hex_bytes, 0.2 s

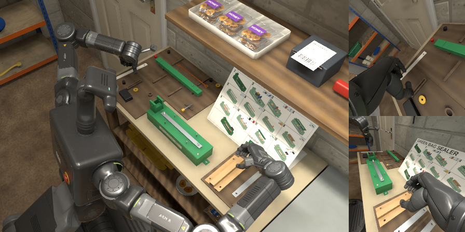R 237 1050 655, -46 86 23, 17 -17 97, 35, tips 15 22 124, 21 72 125, 4 72 125, -12 73 122, -28 74 109. L -203 1100 1202, 1 100 0, 35 0 -94, 17, tips 17 -25 106, 17 -70 108, 6 -44 74, -10 -40 66, -22 -39 59. Base. Camera 2000, 0 77 63, 100 0 0

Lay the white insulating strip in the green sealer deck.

800805801800800800A2A8008008008008008008008008008008008008008008007995CE8C880380B662D24800800800800800800800800800800800800800800800800800800
